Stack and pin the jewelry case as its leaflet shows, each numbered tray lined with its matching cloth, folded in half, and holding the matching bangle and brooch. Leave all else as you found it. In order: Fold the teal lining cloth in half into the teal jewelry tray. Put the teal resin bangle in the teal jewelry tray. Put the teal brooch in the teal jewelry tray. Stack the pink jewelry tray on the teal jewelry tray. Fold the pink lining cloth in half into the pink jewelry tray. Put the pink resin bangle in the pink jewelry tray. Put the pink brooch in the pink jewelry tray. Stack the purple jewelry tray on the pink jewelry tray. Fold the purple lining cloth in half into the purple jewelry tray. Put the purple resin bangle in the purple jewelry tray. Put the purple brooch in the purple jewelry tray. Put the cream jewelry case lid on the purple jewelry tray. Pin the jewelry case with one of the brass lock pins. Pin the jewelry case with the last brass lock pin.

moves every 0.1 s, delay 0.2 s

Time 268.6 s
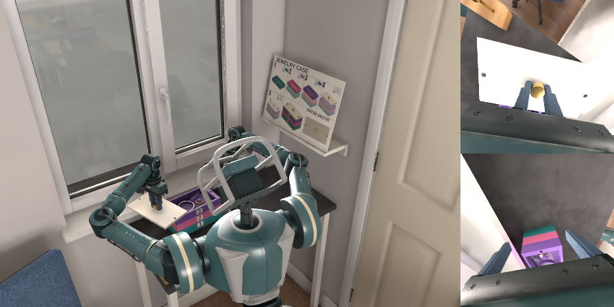C531 R486773643479597485558500419110e557734608 L417770590500600500418500557025e387732523

L512499510501486500500e508498511
L512500510500486500500e509497511
L512499509500486500500
L512499509500486500500
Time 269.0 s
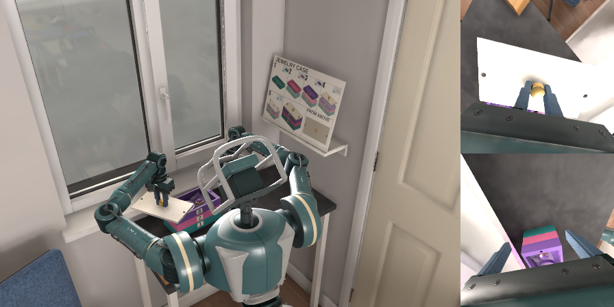C531 R486773643479597485558500419110e558733608 L422770595500600500407500538025e390730528

L512499509500486500500
L512499509500486500500
L512499509501486500500
L512499510501486500500
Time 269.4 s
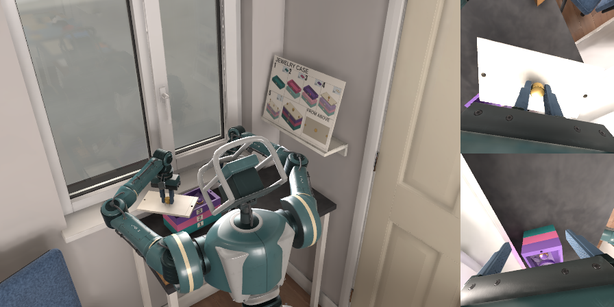C531 R486773643479597485558500419110e557733608 L427770598500600500402500520025e393730531

L512499510500486500500
L513499509500486500500
L513499509500486500500
L512499509500486500500
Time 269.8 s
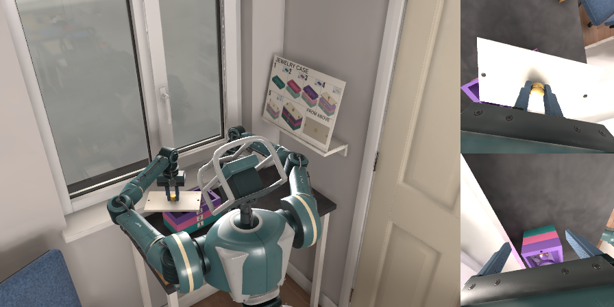C531 R486773643479597485558500419110e557733608 L432770602500600500400500498025e398729536

L512499509500486500500
L512499509501486500500
L512499510501486500500
L512499510500486500500e513496509
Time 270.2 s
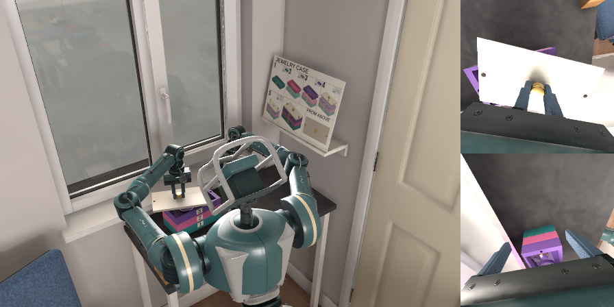C531 R486773643479597485558500419110e557733608 L438770607500600500403500474025e404729541

L512500510500486500500e512496507
L512501510501486500500e513497509
L513502510500486500500
L513504510500486500500
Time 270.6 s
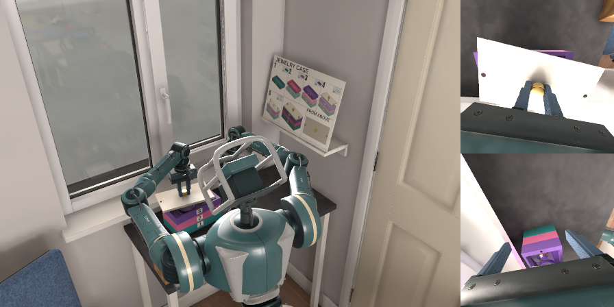C531 R486773643479597485558500419110e557733608 L444771611500600500411500454025e409728545

L510508508500489500500
L507511506501493500500
L504509503
L501505500500499500500
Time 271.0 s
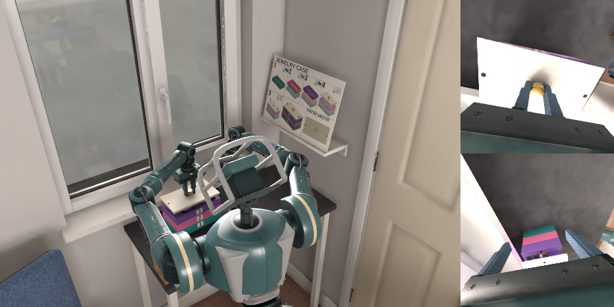C531 R486773643479597485558500419110e557733608 L448774615500600500420500440025e414729548

L500502500
hold
L500499500
hold
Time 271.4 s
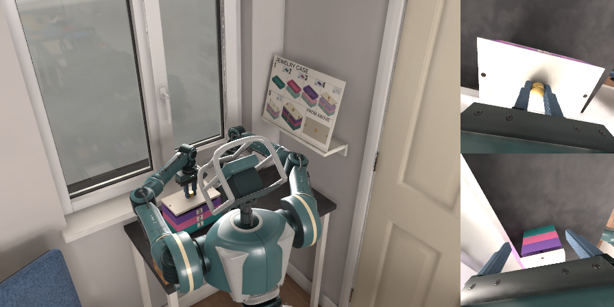C531 R486773643479597485558500419110e557733608 L448776615500600500421500439025e414730548

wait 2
L500500500
L500501500
L500502500
L500502500
L500502500
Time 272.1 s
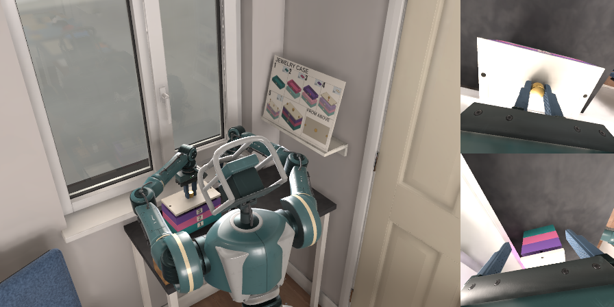C531 R486773643479597485558500419110e557733608 L448776615500600500421500439025e414731548

L500502500
hold
L500501499
L499502499
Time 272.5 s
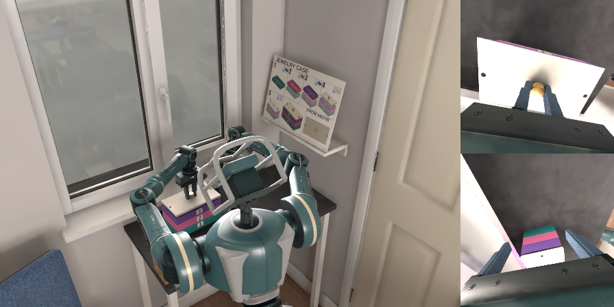C531 R486773643479597485558500419110e557733608 L448777615500600500421500439025e414731548

L499502500
L500502500
L500502500
L500502500
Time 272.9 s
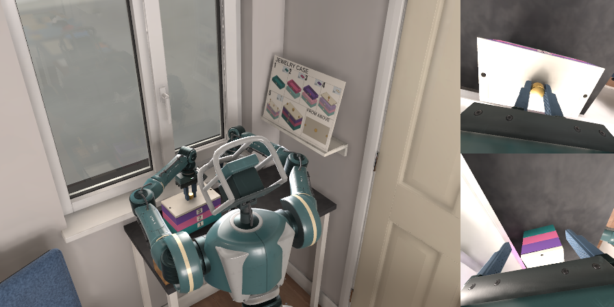C531 R486773643479597485558500419110e557733608 L448779615500600500421500439025e414732548

L500502500
L500502500
hold
L500499500
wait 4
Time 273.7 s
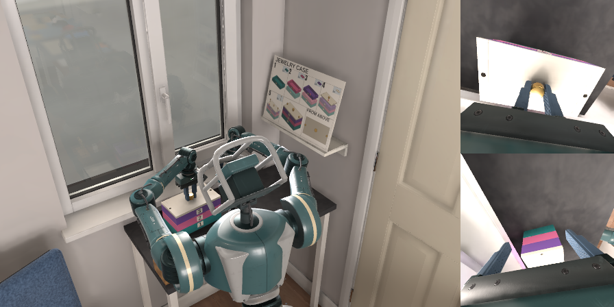C531 R486773643479597485558500419110e557733608 L448779615500600500421500439025e414732548

hold
L500499500500500500511
L500500500
hold
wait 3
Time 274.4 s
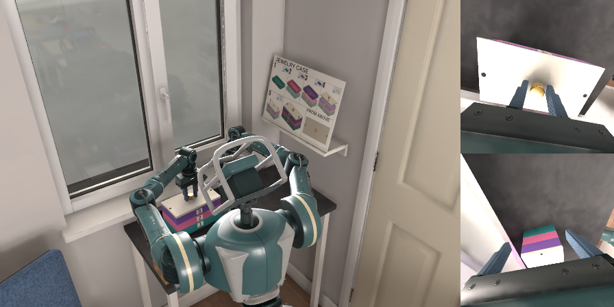C531 R486773643479597485558500419110e557733608 L448779615500600501421501439036e414732548

L500498500
L500495500
L500485499
L499477498500501500500
L497478492500505500500
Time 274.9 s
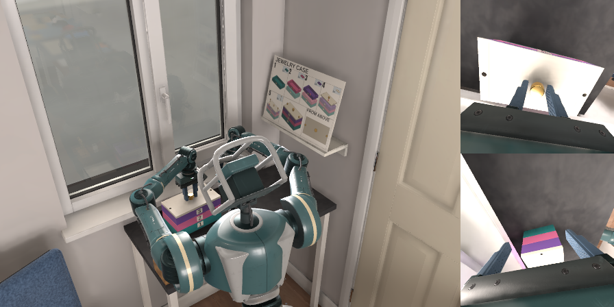C531 R486773643479597485558500419110e557733608 L448777615500600500421500439036e414731548

L495484485499509500500
L492490479499513500500
L491494476500515500500
L491497475500516500500
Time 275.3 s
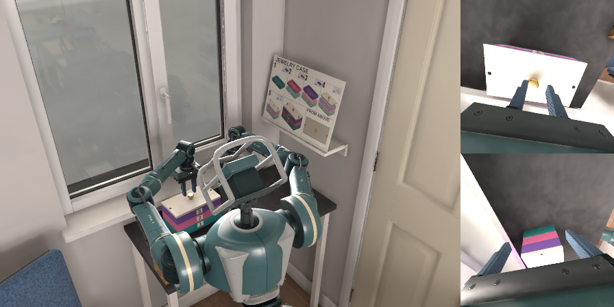C531 R486773643479597485558500419110e557733608 L447769610500600500415500447036e409728545

L491497474499516500500
L491496474499517500500
L491496475499517500500e481496482
L491496475499516500500e483491482
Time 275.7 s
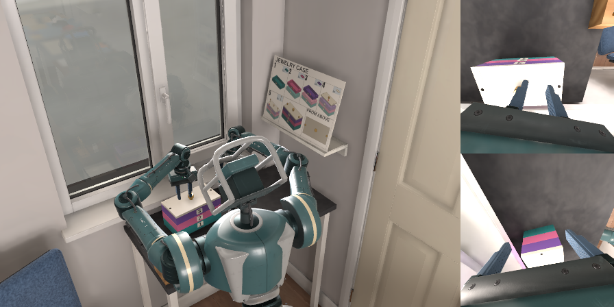C531 R486773643479597484558500419110e557733608 L443767599500600500405500469036e400729538

L491496475499516500500e483490480
L491498476500516500500e484495481
L492499477500516500500e485499482
L493500477499516500500
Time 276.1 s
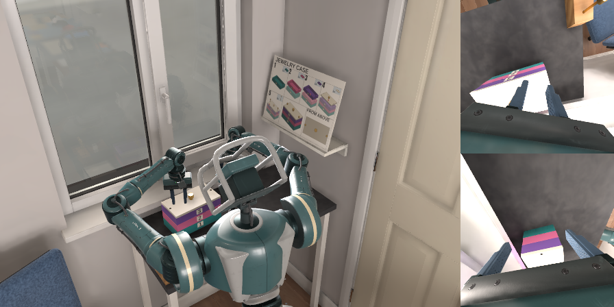C531 R486773643479597484558500419110e557733608 L438765588500600500400500493036e392725529

L493500477499516500500
L492500477499516500500
L492500477499516500500
L493500477499516500500
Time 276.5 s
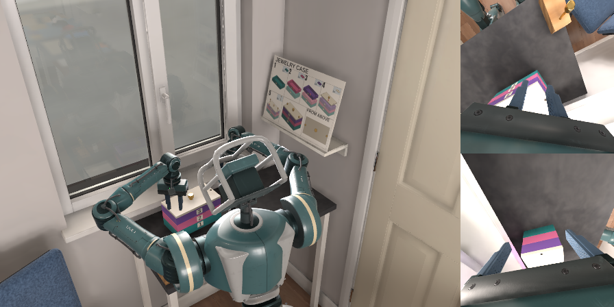C531 R486773643479597484558500419110e558733608 L435765578500600500402500518036e386726522

L493500477500516499500
L492500477500516499500
L492500477500516500500
L493500477499516500500
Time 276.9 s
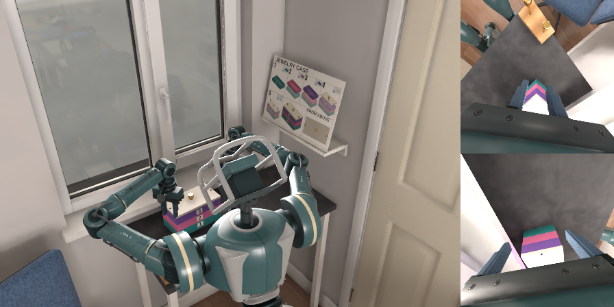C531 R486773643479597484558500419110e558733608 L432765568500600500409500541036e381728513

L493500477499516500500
L493500477499516500500
L493500477500516500500
L493503477500516500500
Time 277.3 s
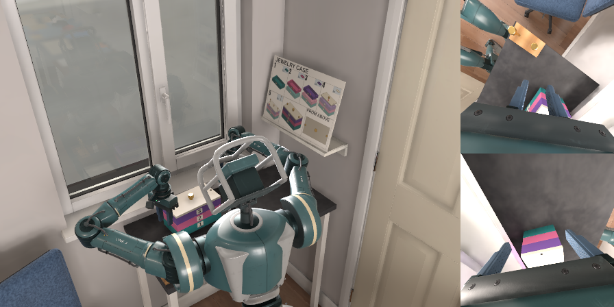C531 R486773643479597484558500419110e558733608 L429765558500600500422500562036e378730505

L492506477500515500500
L493511479499513500500
L495514481499511500500
L497511487500507500500
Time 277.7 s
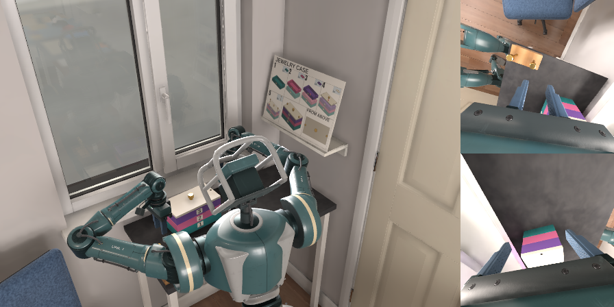C531 R486773643479597484558500419110e558733608 L425767548500600500438500579036e375733494

L498506494500503500500
L499502498
hold
L500500500
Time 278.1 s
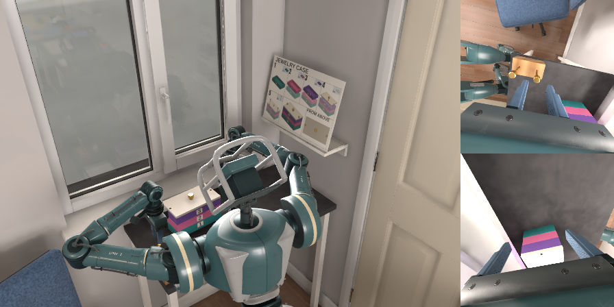C531 R486773643479597485558500419110e558733608 L424771544500600500446500584036e374734490

hold
L500501500500500500496
L500503500
L499505500
L499505499
L500505499
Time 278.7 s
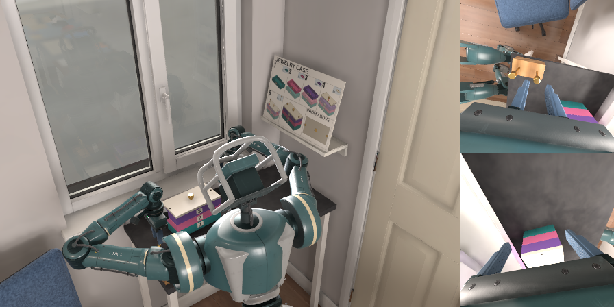C531 R486773643479597485558500419110e558733608 L424772544500600500446500584032e374735490

L500506499
L500506499
L500506499500500500497
L500505500
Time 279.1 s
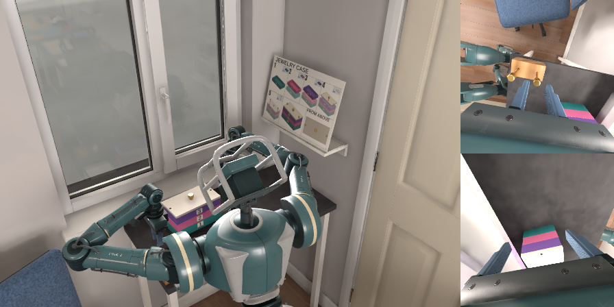C531 R486773643479597485558500419110e558733608 L424774543500600500445500584032e374736489

L500505500
L500506500
L500506500e500498498
L500506500
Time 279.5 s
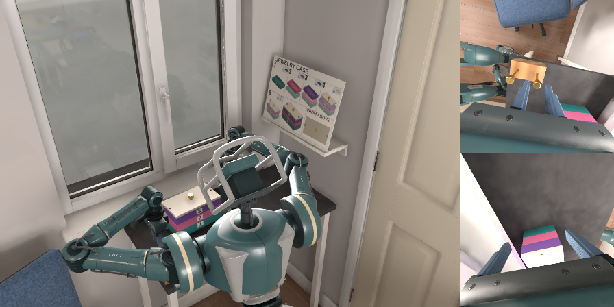C531 R486773643479597485558500419110e558733608 L424777543500600500445500584029e374737489

L500505500500500500497
L500506500500500500497
L500506500
L500504500
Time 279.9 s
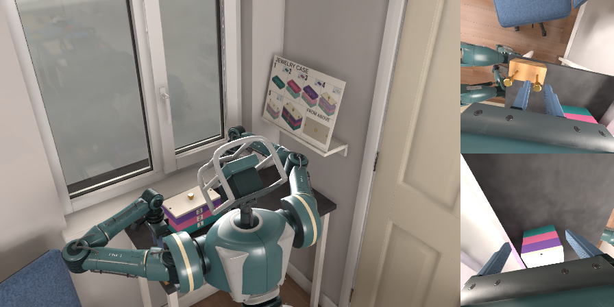C531 R486773643479597485558500419110e558733608 L424779543500600500446500584026e374737488

hold
hold
L500500500500500500474
hold
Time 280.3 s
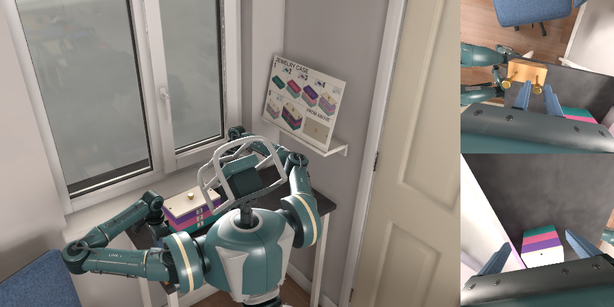C531 R486773643479597485558500419110e557733608 L424781543500600500446500584026e374737488

hold
hold
hold
hold
